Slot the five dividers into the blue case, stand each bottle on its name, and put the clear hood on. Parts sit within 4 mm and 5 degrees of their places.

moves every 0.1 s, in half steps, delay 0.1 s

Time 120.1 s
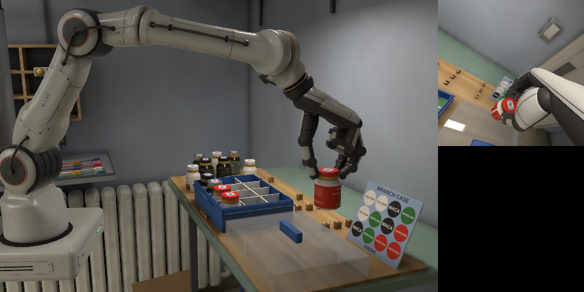C513 R555567473500600499597500522039t521536676i534595678m509597678r486561579l469559572e425491484

R438500563502462502500
R438500563504462502500
R438500561504464502500
R438500561502464502500
R438500561502462502500
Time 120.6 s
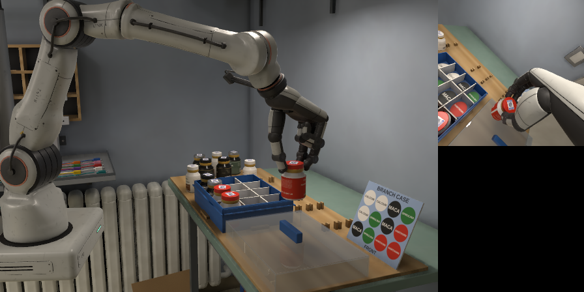C513 R539567489501600499584500554039t521536676i534595678m509597678r486561579l469559572e415486488

R438502561501462504500
R440502559501464504500
R443500555502466502500
R452498546502472502500
R463500536502478502500
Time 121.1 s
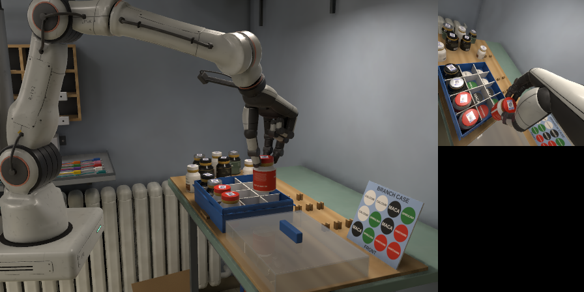C513 R524567505501600499562500578039t521536676i534595678m509597678r486561579l469559572e407483491

R473502525502486502500
R482500516502492502500
R491500507502496502500
hold
hold
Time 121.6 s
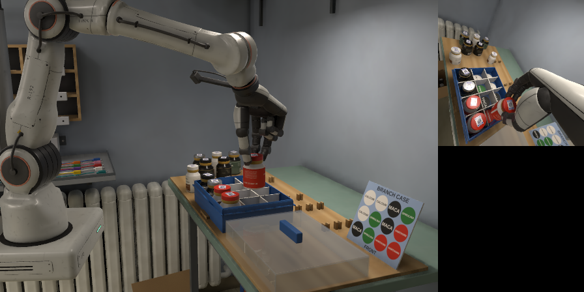C513 R519568510500600500554500584039t521536676i534595678m509597678r486561579l469559572e405482492

hold
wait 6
R496498498
hold
hold
hold
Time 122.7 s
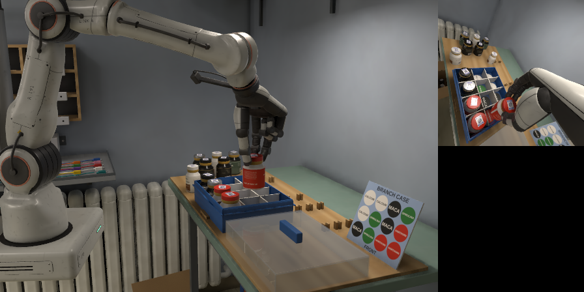C513 R519568510499600500554500584039t521536676i534595678m509597678r486561579l469559572e405482492

R498508500
R498520502502500502500
R498536502
R500544500
R500542498
R498536498
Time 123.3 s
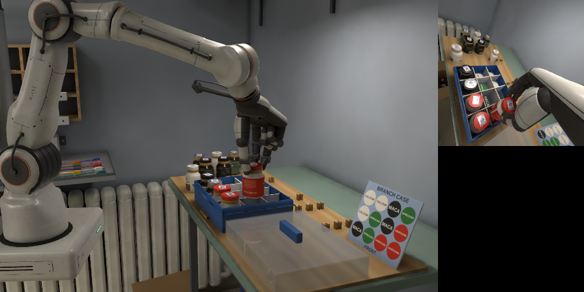C513 R519575510498600501554500584039t521536676i534595678m509597678r486561579l469559572e408483491

R496542500
R496550500
R498548500
R498540498
R498530500
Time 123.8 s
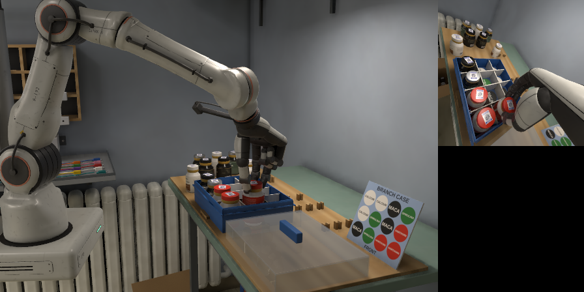C513 R519588510498600501554501584039t521536676i534595678m509597678r486561579l469559572e411484491

R498518500t501514497i499493498m500493498
R498508500t500505499i500497499m500498499
Rt500499500i500501500m500501500
Rt500499500i500501500m500501500
Rt500498500i500502500m500502500
Rt500498500i500502500m500502500
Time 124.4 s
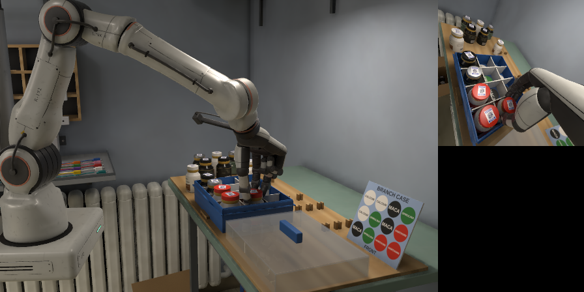C513 R519592510498600501554500584042t521534677i534597678m509598678r486561579l469559572e413485491

Rt500495500i500507500m500505500r500499502l500499502
Rt500496500
Rt500498500i499504500r500497508l501497507
Rr500498505l501499504
Ri500499500r500496506l501498507
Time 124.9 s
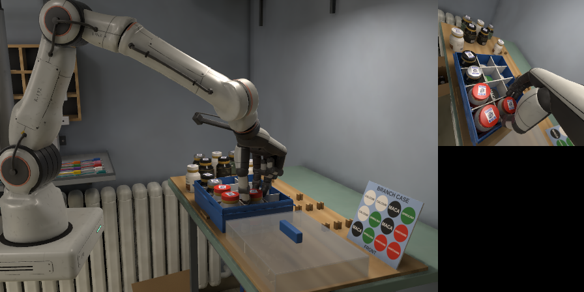C513 R519593510498600501554500584053t521529676i534604678m509603678r486559583l469558575e413485491

Rr500497505l501499506
hold
Rr500500503
Rr500501502l500500501
R498496500r500501502
R498484500r500501502
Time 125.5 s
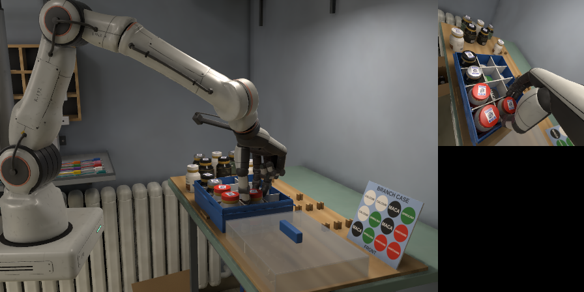C513 R519593510498600501554500584052t521530676i534603678m509603678r486556592l470555584e413485491

R496470501i500499500
R490452517t500504500i499497500m500498500r500501500l501500499
R483446540500498500500t500501500i500499500m500499500r500501500l501500500
R473462569500496500500
R466486593500496500500l500500501
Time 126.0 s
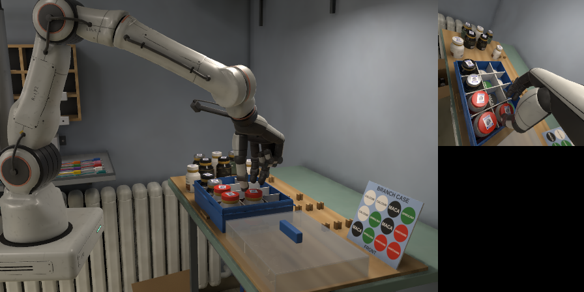C513 R517584514499600501554500584048t521532676i533601678m509602678r486557593l470555584e408483492

R461498604500494500500
R461500604500494500500
R461500602502494500500
R461498602502494498500
R461498602502496498500
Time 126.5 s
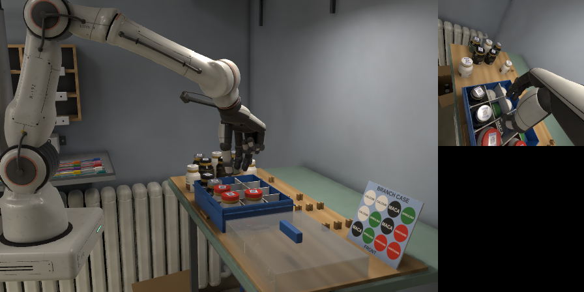C513 R508583541498600499550501587050t521531676i534602678m509602678r486557593l470556585e401481497

R461498602502496500500
R461500602502494500500
R463498600502494498500
R461498602502494498500
R461498602
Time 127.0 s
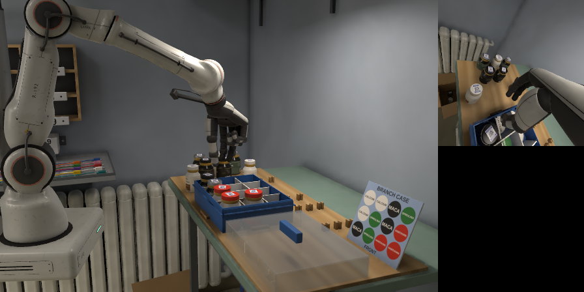C513 R497583569499600499545502589050t521531676i534602678m509602678r486557593l470556585e398481502

R461500602502496500500
R463500600502494498500
R469498587
R473498571504496500500
R480498550
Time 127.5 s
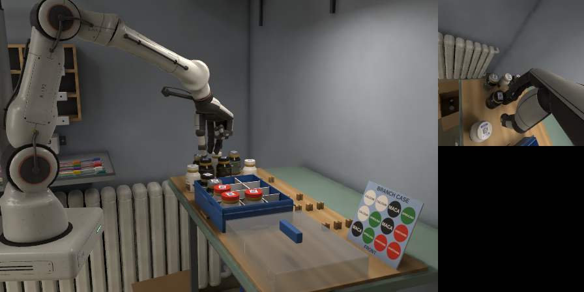C513 R488583596500600498542502591050t521531676i534602678m509602678r486557593l470556585e400482508

R488500529
R495498511
hold
hold
hold
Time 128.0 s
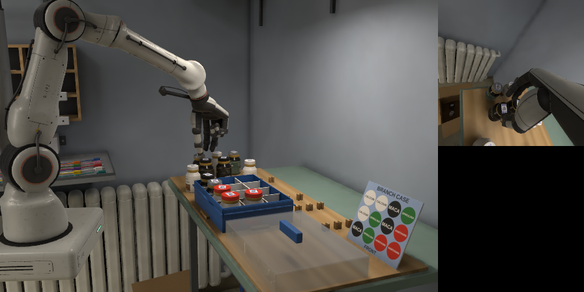C513 R485583604499600499541501591050t521531676i534602678m509602678r486557593l470556585e401483511

hold
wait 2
R500498496
hold
hold
R500498498
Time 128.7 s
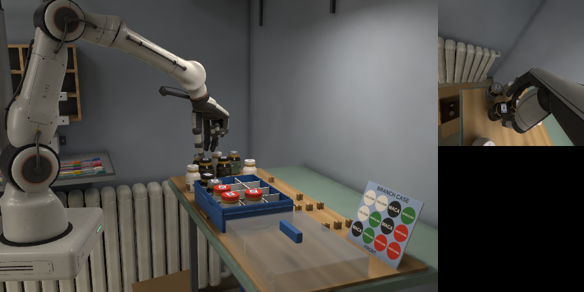C513 R485583604499600500541501591050t521531676i534602678m509602678r486557593l470556585e401483511

hold
R498500498500498500500
R498508498500496498500
R500520498500492498500
R500534498500492500500
R500542498
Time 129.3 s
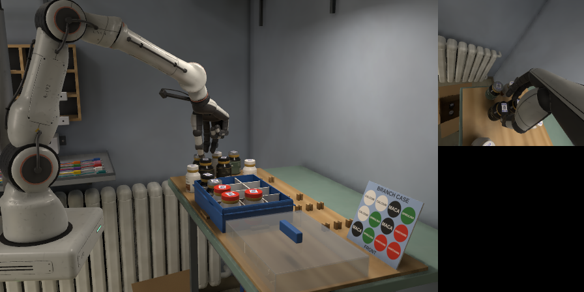C513 R485585604500600500537500593050t521531676i534602678m509602678r486557593l470556585e402483511

R498536498500498500500
R498522498
R498510498
hold
R498498498
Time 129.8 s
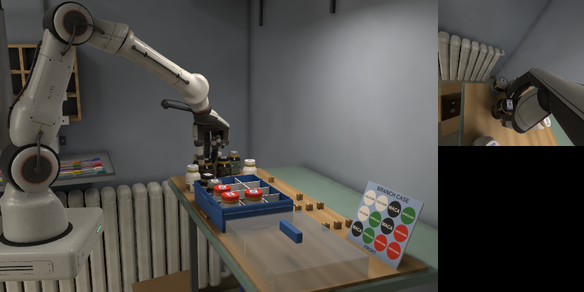C513 R485593603500600499535501594050t521531676i534602678m509602678r486557593l470556585e405484513

Rt500502500i500496500m500497500
Rt500505500i500494500m500495500
Ri500494500m500495500
R498498498t500504500i500494500m500495500
Rt500504500i500494500m500495500
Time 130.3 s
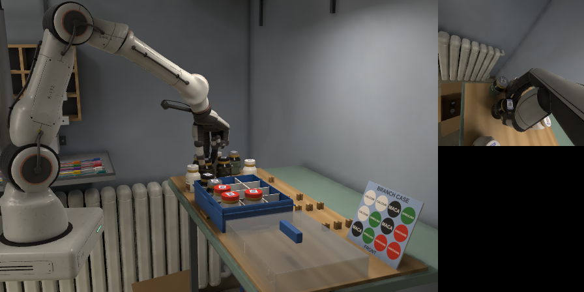C513 R485593603500600499535501594040t521535676i534596678m509597678r486557593l470556585e405484513

Ri500499500m500495500
Rt500499500m500495500
Rt500503499i499496499m500499499
Rt501511498i499491498m500496498r500500497l501500497
Rt501516497i499491498m500495498r500500496l501501496
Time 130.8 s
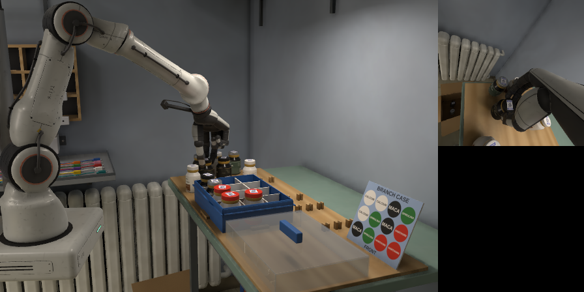C513 R485593603500600499535501594036t521535677i534593678m509593678r486557593l470556585e405484513

R498496498r500500496
R498484498r500500496l501501496
R498466498t502514497i498491498m500494498r499500496
R498438498t502515497r499500496l500501497
R500414496t502516497r500501496l500501497
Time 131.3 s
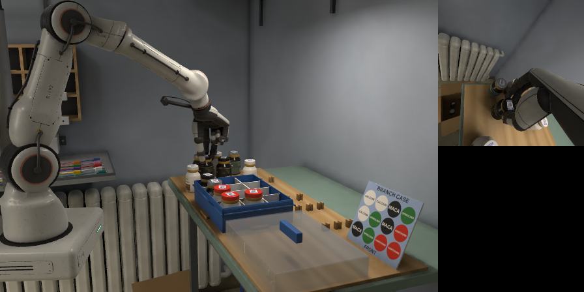C513 R485589603500600499535501594034t520537677i534592678m509592678r486557587l470557578e404484513

R504400486t503517496i499490497m499493497r500501496l500501497
R508404471t503519495i499489497m499492497r500501496l500501497
R520436440l500501497
R534472409i498489497r499502498
R537494394500502502500r499502498l500501498
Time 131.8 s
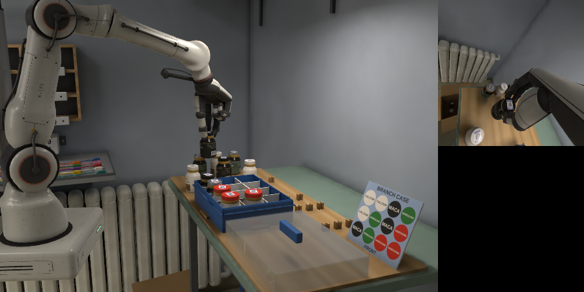C513 R489568594500600500535500594033t521537676i535592678m508592677r486558581l469559574e398481506

R538498392
R538500392498502502500r500502499
R538502392498502502500
R538500392498504500500
R536500392
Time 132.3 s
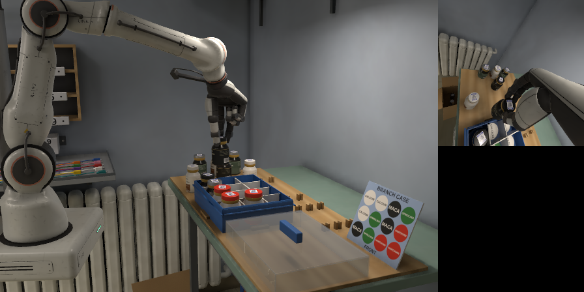C513 R499567566500600501537500593033t521537676i534592678m508592677r486561580l469560572e396480501

R536500394
R538500392498502502500
R537500394
R535502402
R529502417498502500500
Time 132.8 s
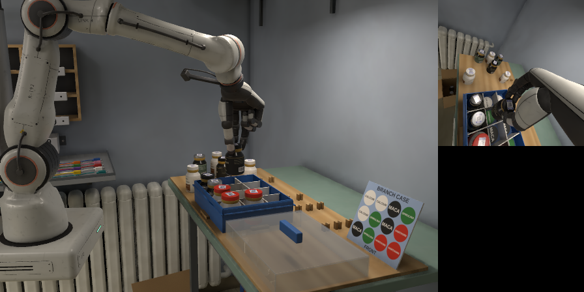C513 R509567538500600501539499592033t521537676i534592678m508592677r486561580l469560572e400481497

R523502432
R514498455
R508500471
hold
hold
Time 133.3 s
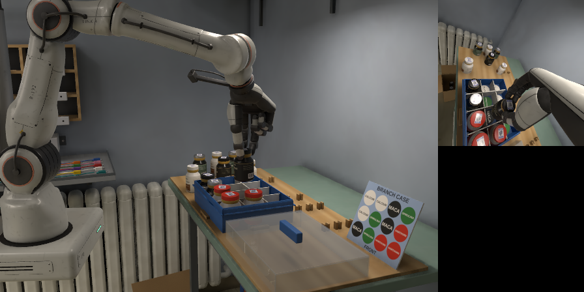C513 R514568525500600500540500592033t521537676i534592678m508592677r486561580l469560572e405482494

R498498500498500500500
hold
hold
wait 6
R498508502500500502500
R500520502502500502500
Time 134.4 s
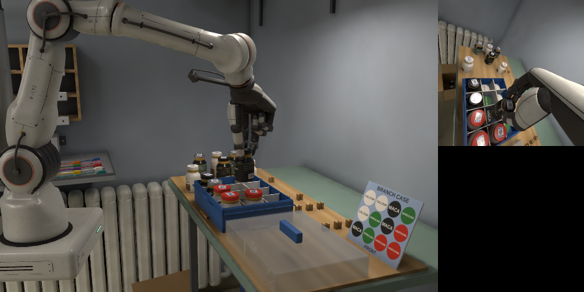C513 R514568525500600500540501592033t521537676i534592678m508592677r486561580l469560572e405482494

R500536500502500502500
R500544498
R498540500
R498536500
R498542500
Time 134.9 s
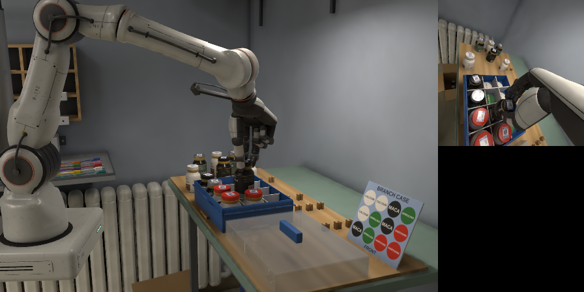C513 R514577526498600500540501592033t521537676i534592678m508592677r486561580l469560572e408483494

R498550498
R496548498
R498540498i498488496m500494498
R498530500
R498518500t502514497i498491498m500495499
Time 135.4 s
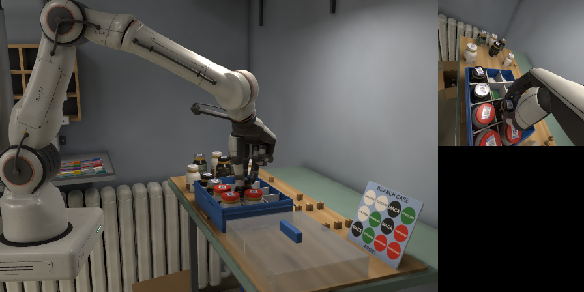C513 R514590525498600500540501592033t521537676i534592678m508592677r486561580l469560572e412485494

R496508500t501505499i499497499m500498499
Rt500499500i500501500m500501500
Rt500499500i500501500
Rt500498500i500502500m500502500
Rt500498500i500502500m500502500
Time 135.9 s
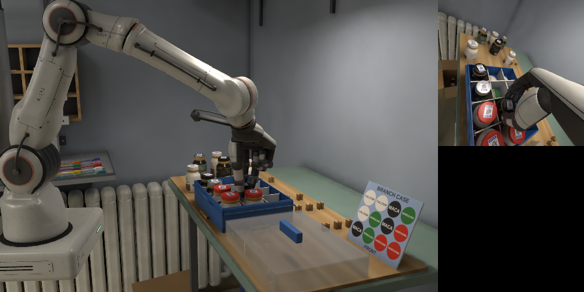C513 R514592526498600500540501592037t521535677i534594678m508593678r486561580l469560572e413485494

Rt500495500i500507500m500506500r500499502l500499502
Rm500506500r500500505
Rt500498500m500505500r500498505l501497507
Rr500497509l502496506
Rl501498507
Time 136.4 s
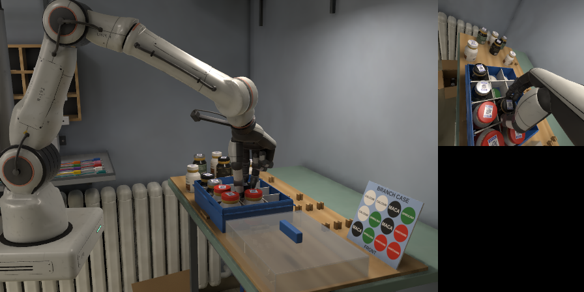C513 R514592526498600500540501592048t521531677i534601678m508600678r486560584l469558575e413485494

Rr500501505l501499505
Rr500500503l500501504
Rr500500503l501500503
Rr500499502
R498496498r500499501
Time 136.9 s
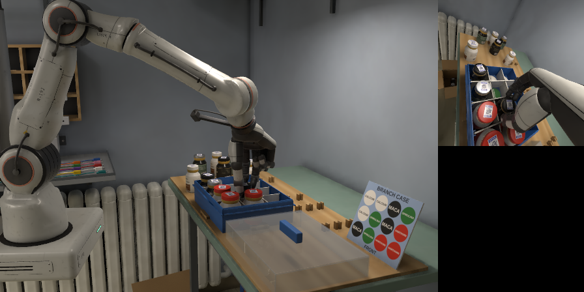C513 R514592526498600500540501592049t521531677i534602678m508601678r486558593l470556584e413485494

R498486500
R498472502
R492454513
R486444529
R476460560
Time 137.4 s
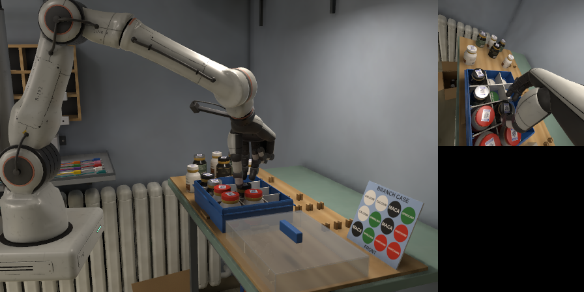C513 R513585528498600500540500592049t521531677i534602678m508601678r486557594l470555585e411484495

R467486585500502500500
R464500596
R462500596
R462498596500502498500
R462498596
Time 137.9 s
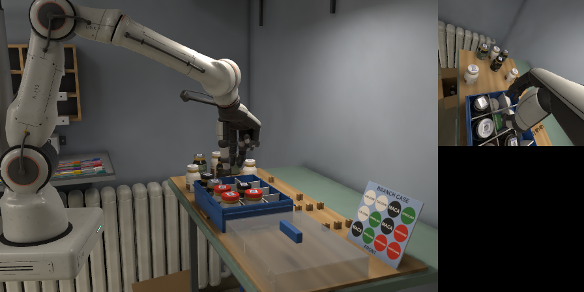C513 R505582551498600499541502591049t521531677i534602678m508601678r486557594l470555585e403482499

R462500596
R464500596502502498500
R464500596
R462498596
R462498596504502500500
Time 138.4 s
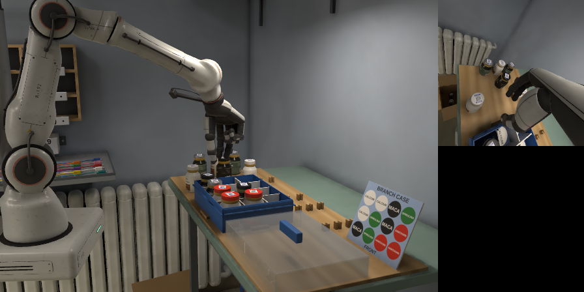C513 R495583577499600498542502591049t521531677i534602678m508601678r486557594l470555585e400481503

R464498594
R464500594502502498500
R464500594
R462500594
R464500592
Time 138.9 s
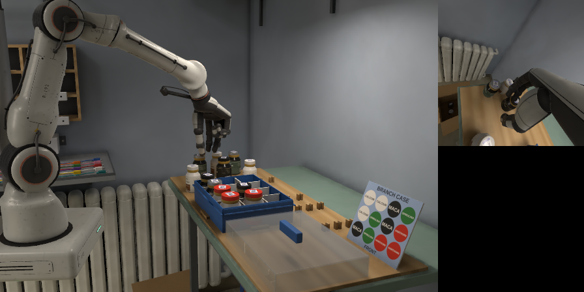C513 R486583603499600498544502590049t521531677i534602678m508601678r486557594l470555585e401482510

R468500581502502500500
R476498563
R485498542
R489500525
R495498509
